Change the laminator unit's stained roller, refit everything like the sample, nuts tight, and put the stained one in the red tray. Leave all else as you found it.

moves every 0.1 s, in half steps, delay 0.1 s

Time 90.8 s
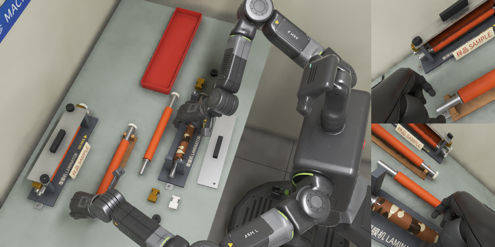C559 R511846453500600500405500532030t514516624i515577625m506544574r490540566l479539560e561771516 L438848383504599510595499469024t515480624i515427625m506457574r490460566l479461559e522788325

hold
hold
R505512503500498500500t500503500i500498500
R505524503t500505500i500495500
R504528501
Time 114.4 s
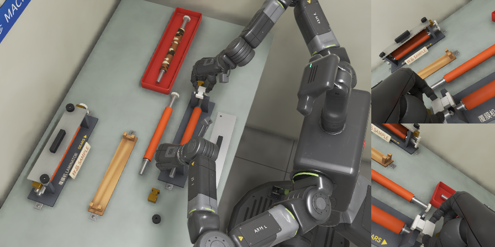C559 R522836489497599490405500532012t515527624i515563626m507545563r490542556l478542551e597776547 L498836417504600509595498469012t515474624i515438626m507455563r490458556l478458551e525775327

R502506499 L502504499
R502508499 L502506499
R502514499 L502514499
R502520499 L502522499
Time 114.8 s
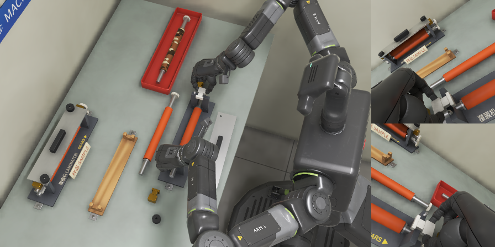C559 R522838489497599490405500532012t515527624i515563626m507545563r490542556l478542551e596777547 L498837418505600509595498469012t515474624i515439626m507455563r490458556l478458551e525775327

R502528499 L502528499
R502532499 L502532499
R502536499 L502536499e492512503
R502534499 L502536499e492512507
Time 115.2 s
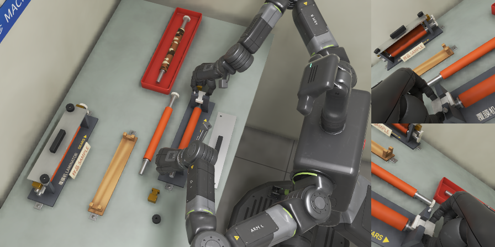C559 R522844489497599490405500532012t515527624i515563626m507545563r490542556l478542551e595779548 L498844418505600508595498469012t515474624i515438626m507455563r490458556l478458551e523778328

R502524499 L502524499
R502512499 L502512499
R502504499
hold
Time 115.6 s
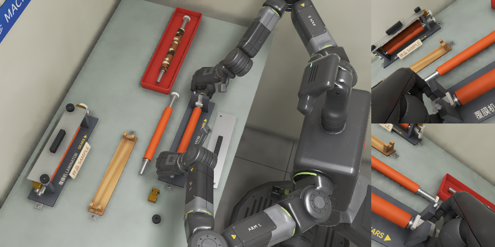C559 R522849489497599490405500532012t515527624i515563626m507545563r490542556l478542551e594782548 L498848418505600508595498469012t515474624i515438626m507455563r490458556l478458551e522780328

hold
Rt501508498i501493498 L500500500t500493498i501507498
R502502499t500499500i500499500 Lt501500500i500501500
R502500499i500501500 L502498499t500501500i500499500
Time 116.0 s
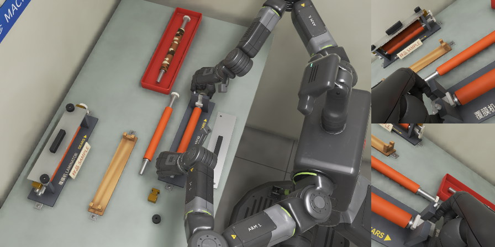C559 R522849489497599490405500532012t515527624i515564626m507545563r490542556l478542551e594782548 L498848418504600509595498469013t515475624i515438626m507455563r490458556l478458551e522780328

R502498499t500498500i500501500 Lt500501500i500498500
R502496499t500498500i500502500 L502494499t500502500i500498500
R502488499t500497500i500502500 L502490499t500502500i500497500
R502466499t500495500i500507500m500498503r500500503l500499503 L502476499t500505500i500491500m500502503r500500503l500501501
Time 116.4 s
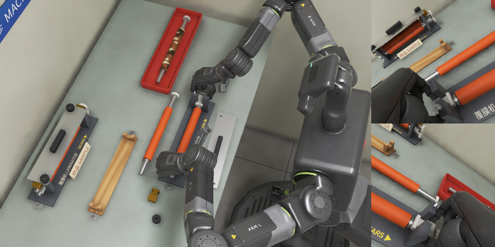C559 R522849489497599490405500532016t515524625i515566626m507545563r490542556l478542551e594782548 L498848418505600508595498469017t515477624i515436626m507455563r490458556l478458551e522780328

R498442501t500497500m500498505r500499504 L502464499t500503500i500493500m500502505r500501504l501502505
R484428503t500499500m500500506r501497505l501498506 L496464499t500501500m500502507r501503504l500501504
R468428506i500501500m499500506r500499506l500499504e498462486 L487476500t500498500m499500506r500501505l500501503
R448446509m499500506l500500503 L470492504m499499506r500501505l500500502
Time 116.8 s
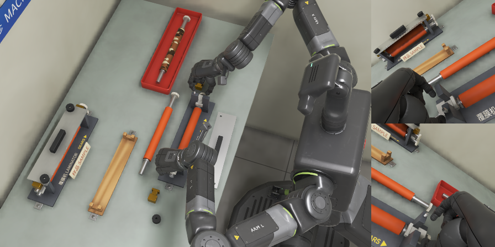C559 R520837489497599490405500533022t515521625i515572626m507544569r490540561l478540555e595778548 L498842418504600508595498469022t515480624i515429626m507457569r490460561l478460555e523778328

R432472512m500500502r500501503l500500502 L453506505r500499503e493502511
R425506514m500500502r500500502 L439520507503500501500i500500499r500500502l501500502e488512515
R425534516m500500502l501500501 L429528509r500500502e484518516
R439562514m500500502r500500501l501500501 L429534509l500500502e481518519
